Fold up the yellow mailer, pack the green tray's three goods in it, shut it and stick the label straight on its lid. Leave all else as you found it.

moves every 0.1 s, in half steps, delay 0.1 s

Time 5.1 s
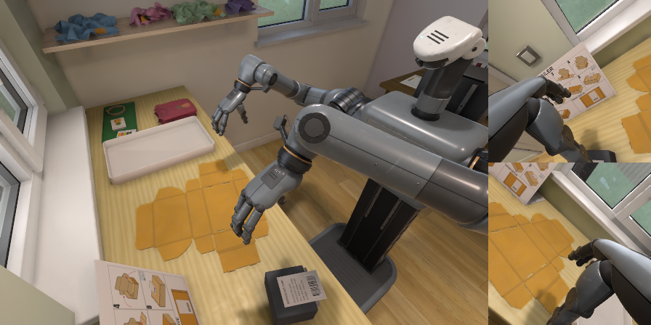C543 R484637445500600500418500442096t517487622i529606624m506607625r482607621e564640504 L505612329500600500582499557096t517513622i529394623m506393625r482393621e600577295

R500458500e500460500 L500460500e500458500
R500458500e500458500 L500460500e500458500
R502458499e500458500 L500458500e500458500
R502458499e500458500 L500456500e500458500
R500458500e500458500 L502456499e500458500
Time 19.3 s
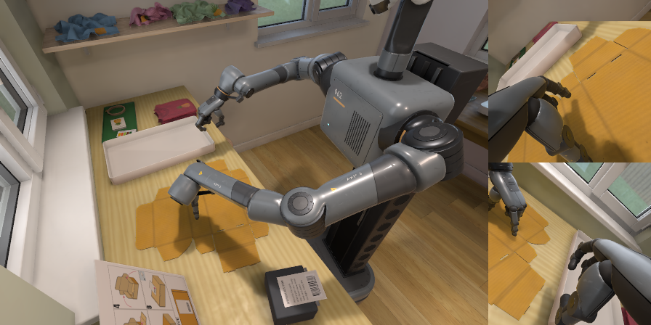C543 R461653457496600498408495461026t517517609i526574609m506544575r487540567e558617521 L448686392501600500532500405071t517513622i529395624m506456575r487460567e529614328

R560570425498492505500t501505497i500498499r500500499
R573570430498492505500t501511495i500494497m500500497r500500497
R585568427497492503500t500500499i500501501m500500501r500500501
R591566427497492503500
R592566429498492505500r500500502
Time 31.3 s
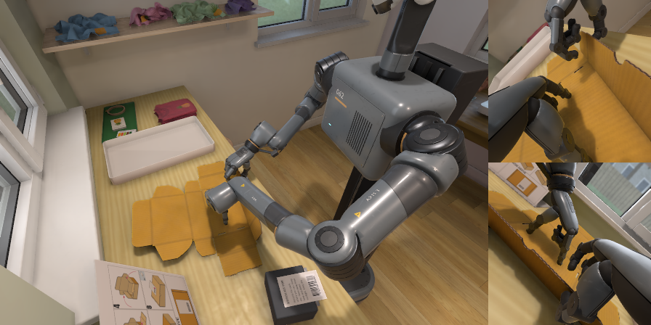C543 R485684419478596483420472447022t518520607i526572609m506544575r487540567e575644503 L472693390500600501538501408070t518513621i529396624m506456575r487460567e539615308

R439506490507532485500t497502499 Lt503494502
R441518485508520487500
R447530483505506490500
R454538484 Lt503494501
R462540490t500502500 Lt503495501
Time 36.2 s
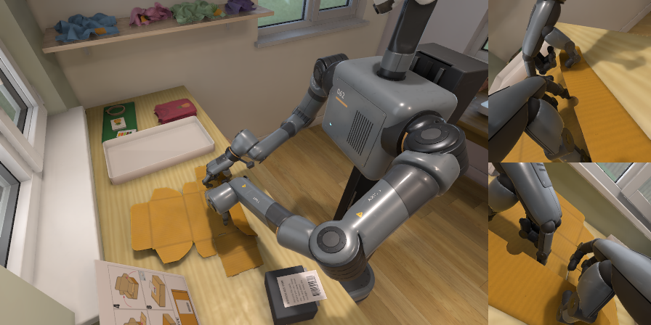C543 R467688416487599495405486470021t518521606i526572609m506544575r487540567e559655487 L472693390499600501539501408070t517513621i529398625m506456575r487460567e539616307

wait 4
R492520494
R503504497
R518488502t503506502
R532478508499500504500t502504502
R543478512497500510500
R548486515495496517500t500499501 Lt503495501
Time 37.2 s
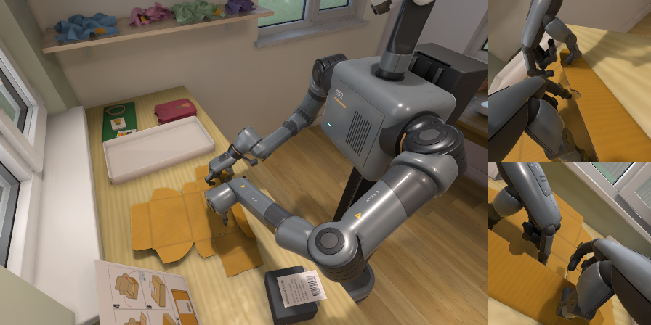C543 R470685417486599495406485470016t520526607i526572609m506544575r487540567e563654489 L472693390500600501539501408070t518514621i529398625m506456575r487460567e539616307

R548496515493492522500t499498501
R547504513492486524500t498496500 L509536495
R544504510492484524500t498496499 L507534495
R527470505495488515500t498496499e539468531 L505520496t502495501
R501434502 L503502497
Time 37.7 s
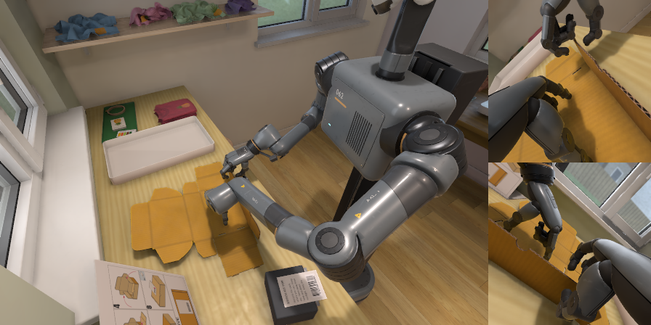C543 R482682420470595488412467466018t519524608i526572609m506544575r487540567e585648496 L472693390500600501539501408070t518514621i529398625m506456575r487460567e539616307

R459428498503498490500 L501482496
R427442492508498480500 L499462492498498501500t500499501
R402454488510496475500 L500448487500490500500t498503500i500496499e506470475
R389462486511496473500 L504450471500478500500i501487497
R384468484513496472500 L518468445500462500500i501487497
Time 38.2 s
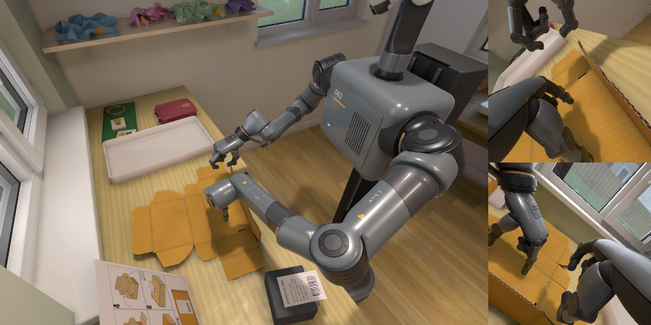C543 R471666420477597489411475461021t517520608i526572609m506544575r487540567e561646501 L473686388500600501542500409061t519510622i528409627m506456575r487460567e540612304

R383474482513496472500 L529486420500448500500t499502500i501491498
R387486481511500473500 L535496409500440500500
R395502478511502473500 L537498406500440500500
R398520477512506474500 L535498409500440500500
R398534477513510478500 L534496409500440500500
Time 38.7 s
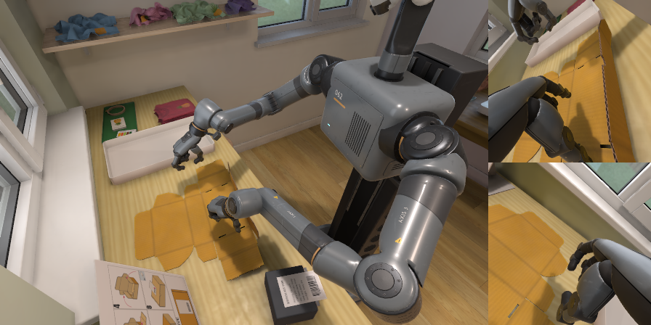C543 R441662416504600501409504459021t517520608i526572609m506544575r487540567e522638487 L480681368500600500578500437071t517513622i529395624m506456575r487460567e559613288

R401548474513512478500 L534496409499438498500
R410554473512510479500 L533500414499442498500
R428548477509508484500e446450413 L527508437500456500500e548502487
R445538483509506490500e461452427 L518516462500470500500
R454532489508506493500 L513518476500478500500
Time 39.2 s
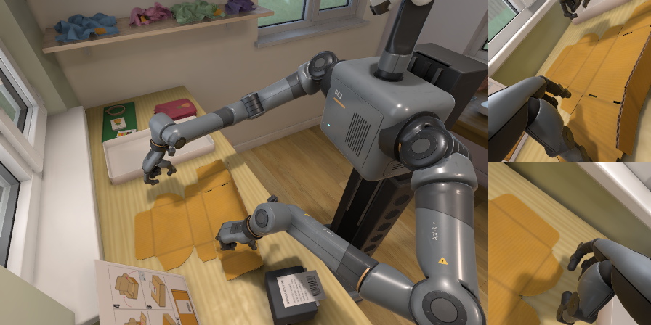C543 R417672410526596511409528469021t517520608i526572609m506544575r487540567e502626462 L488680346500600501599500484071t517513622i529395624m506456575r487460567e578616281

R457532488506506492500 L511522477499478498500
R471522489504504494500 L508536482499480498500
R487510494 L507554489500484500500
L506556498500490500500
L503544503
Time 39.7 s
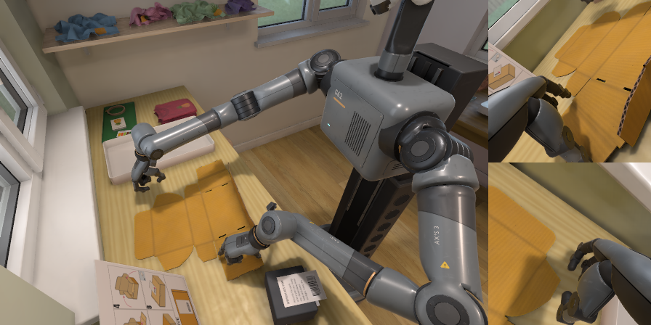C543 R408677408533593514410536474021t517520608i526572609m506544575r487540567e496615443 L491688341500600501600500503071t517513622i529395624m506456575r487460567e582621283

L501526502
L502514499
Lt500498501
hold
hold
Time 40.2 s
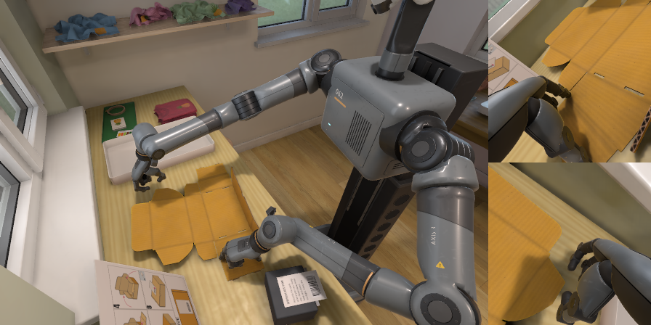C543 R408677408532594514410535474021t517520608i526572609m506544575r487540567e497615443 L491693341500600501600500505072t517515621i529395624m506456575r487460567e582624284

Lt500497501i500499500
Lt501497501
R497504499
Lt501497501
hold
R497502499
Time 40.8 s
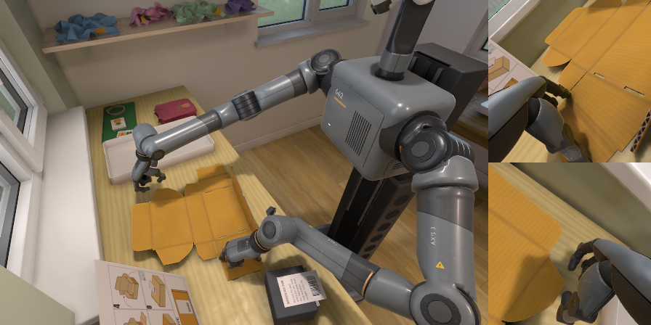C543 R408678409532594514410535474021t517520608i526572609m506544575r487540567e497615443 L491693341500600501600500505071t517514621i529395624m506456575r487460567e582624284

Lt501497501
L502512499
L502508499t501496501i500498499
L500496500
L500478500
L501468497e499478490
L510488486500496500500t499502500i500497499e507482489
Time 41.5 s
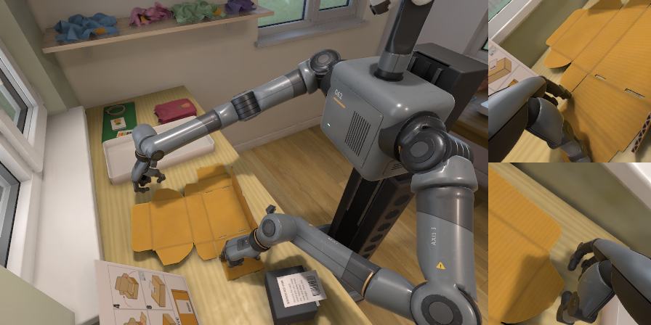C543 R408678408532594514410535474021t517520608i526572609m506544575r487540567e497615443 L491690341500600501600500505067t518510622i529397624m506456575r487460567e582623284

L516516479500494500500i500498499
L512534485
L504532494500498500500t500502499
L501520502
Li501496499
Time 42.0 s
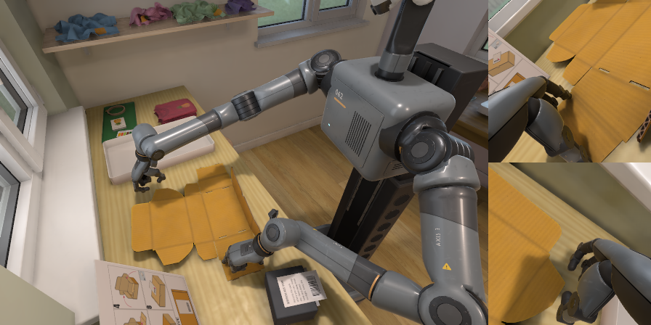C543 R408677408532594514410535474021t517520608i526572609m506544575r487540567e497615443 L493693338499600501600501508069t516513622i529398625m506456575r487460567e585622283

Li500495498
hold
Lt502499501i501495498
Li501494498
hold
hold
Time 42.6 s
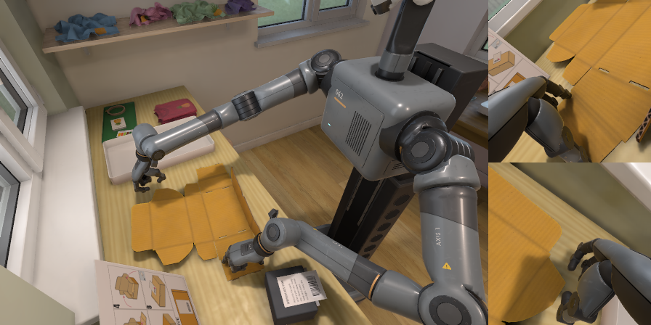C543 R408678408532594514410535474021t517520608i526572609m506544575r487540567e497615443 L493693338499600501600501508070t516513622i529397625m506456575r487460567e585623283

R493508486501498502500 L502520499i501494498
R488518466499496504500 L502526499t503499500
R488526462499494504500 L502530499
R493530481e505468441
R497532497e503486484 Li501494498
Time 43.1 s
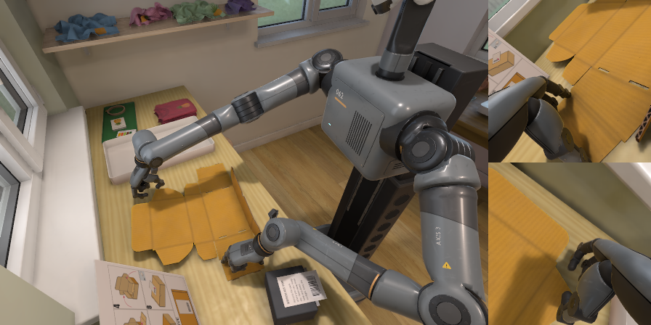C543 R407681403529595514410532471021t517520608i526572609m506544575r487540567e497611433 L493693338499600501600500508072t516514621i529395624m506456575r487460567e585623283

R498534505e498498507
R501532504e489504553
R510526505e483506591 Lt504498500
R522522507500500500500e487510596 Lt504497500
R526498508497500503500e496508603 Lt504496501
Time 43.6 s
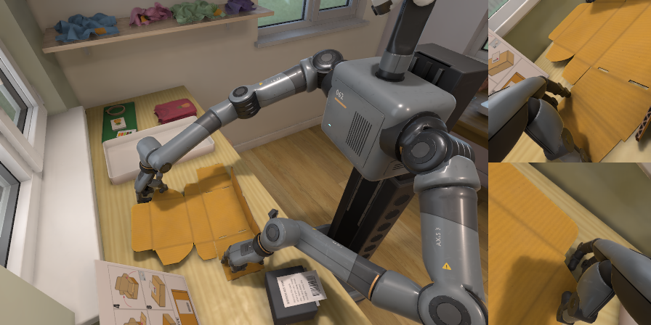C543 R410688404529595515410532472021t517520608i526572609m506544575r487540567e495610440 L493693338500600501600500508072t516514621i529394623m506456575r487460567e584623283

R528468507496500508500e501500610 Lt504495502
R529442509496498512500 Lt504494502i500496499
R531430508494498513500 Lt505494502
R535430509495498515500
R541434509495496515500
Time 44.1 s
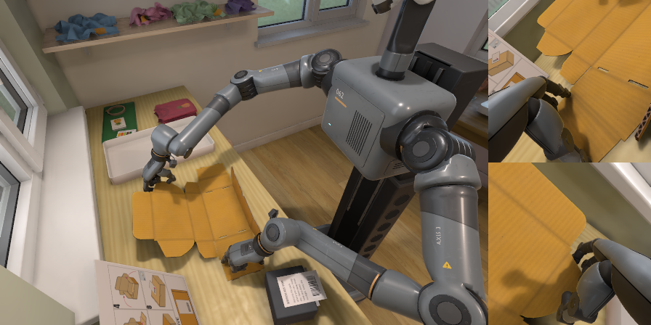C543 R417677407520597512407523470022t517520608i526573609m506544575r487540567e495608468 L493693338500600501600500508072t516513621i529394624m506456575r487460567e584623283

R549440512495496515500
R554444515494496513500i500499499 Li500497499
R559452517496494508500i500498499
R564458520499490503500e530466561
R568464523501484496500e530460555 Lt506496501
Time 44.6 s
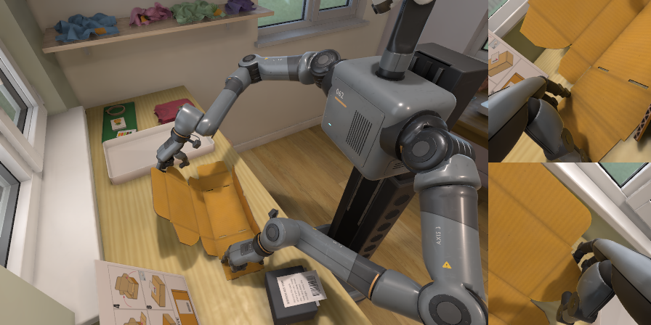C543 R431661411506599508406509466022t517520608i526573609m506544575r487540567e502602489 L493693339500600501600500507071t516513621i529394623m506456575r487460567e584622283

R571472526503480490500e533462552
R571482528505480490500i500498500e533464546
R571490528507480489500e534466541 Li500498499
R571500528507478489500i500497500e534470537
R571508528507478489500e536468536 Lt507496501
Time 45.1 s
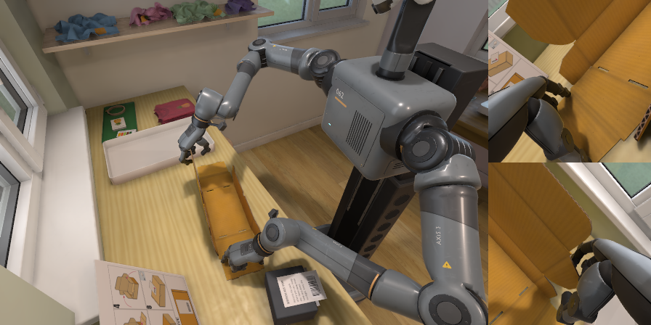C543 R454653419510599513415515450022t517520608i526573609m506544575r487540567e512592503 L493693339501600501600499507071t516513621i529393623m506456575r487460567e584622283

R571516528507480489500 Li500499500
R570522524505480490500
R566534523507480489500i500499499 Li500500499
R564542524507480489500 Lt507496501i500500499
R559550523507480491500 Li500501500
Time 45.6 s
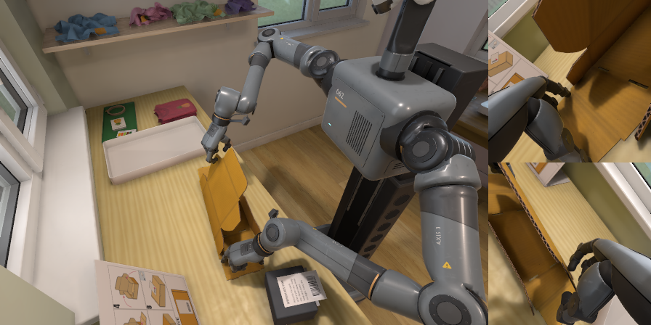C543 R472658426515597520426524437021t517520608i526571609m506544575r487540567e521586511 L493693339500600501600499507071t516513621i529393623m506456575r487460567e584622283

R550552521506482494500
R529536511504488494500i500501500 Li500503501
Li500505501
Li499507502
Lt508496501i499509503
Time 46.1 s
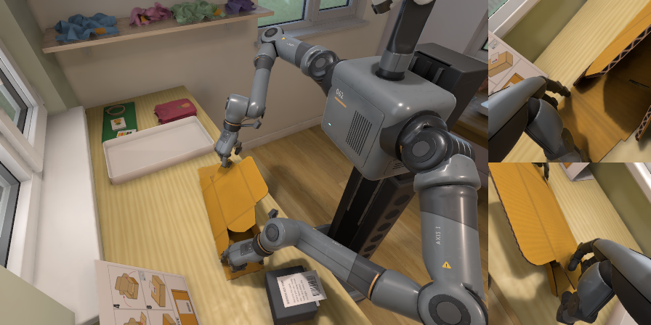C543 R483667431517595526436530430021t517520608i526571608m506544575r487540567e525586514 L493693339500600501600500507072t516513621i529393622m506456575r487460567e584622283

Ri500501501 Li499511503
Li499513504
R493504498 Li499514504
Ri500501501 Li498515504
hold
R495502498
Ri500501501
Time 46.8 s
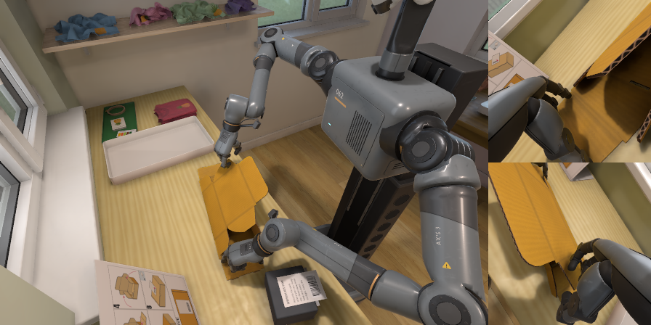C543 R483667431517595526436530430021t517520608i526572609m506544575r487540567e525586514 L492693339499600501600501507071t517514621i529397624m506456575r487460567e584623283

hold
hold
R468480494491494499500t500495500i500507500 Lt506494502
R440458492485488499500t500489507i501514507
R423452485487486498500t500486513i502522514
R420462478495486498500t500484514i502523513
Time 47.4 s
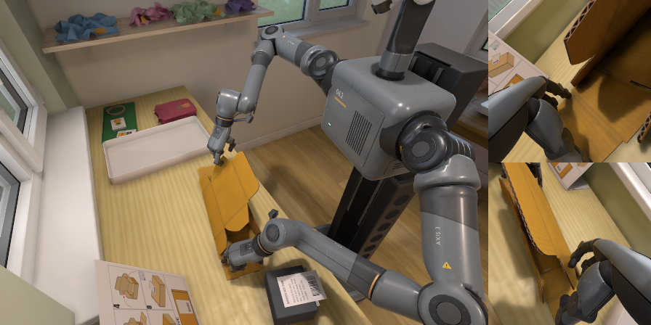C543 R475661430516597520440526424034t517513612i527583614m506544575r487540567e524584514 L492693339499600501600501507072t517515621i529397624m506456575r487460567e584623283

R415472475500484500500t500482509i502517506
R411478476500484500500t500483502i501509500
R410488479500484500500t500488499i500502499e451518458 Lt506494501
R408498480500484500500i500501500 Lt506494502
R409508482501484502500t500497499 Lt506494501
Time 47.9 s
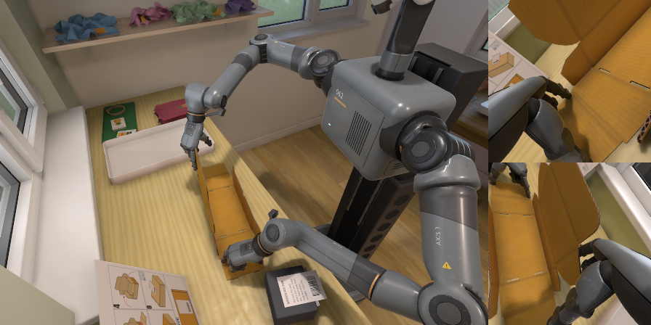C543 R452654424513597521452524416069t517489622i529605623m506544575r487540567e513588504 L492693339499600501600501507071t517515621i529397624m506456575r487460567e585623283

R410516485501484502500 L506530498
R411526489501484502500
R414536497500484500500
R424540519500484500500 Lt505494502
R439542543501484502500
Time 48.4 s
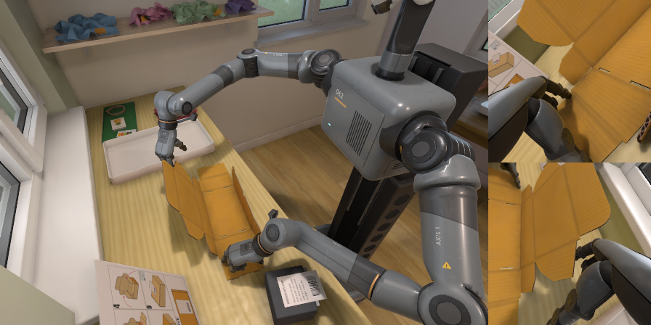C543 R429660422510597522465524409071t517487622i529605624m506544575r487540567e501596488 L492693339499600501600501507071t517515620i529397624m506456575r487460567e584623283

R470546558499484503500
R499548562496486501500
R515548565496486501500
R516544558496486501500e523506534
R508530535
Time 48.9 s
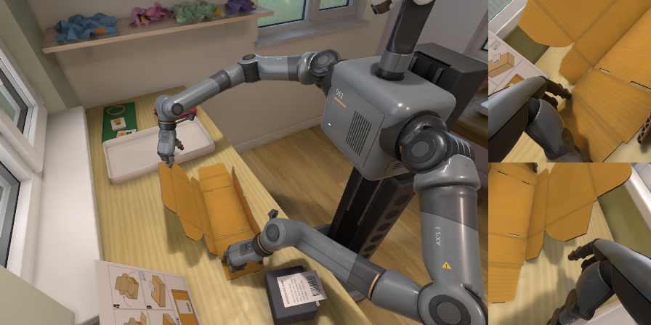C543 R426671438505598521478521405071t517487622i529605624m506544575r487540567e502601489 L492693339499600501600501507071t517515621i529398625m506456575r487460567e585623283

R500512511500498500500
hold
Lt504494501
hold
hold
hold
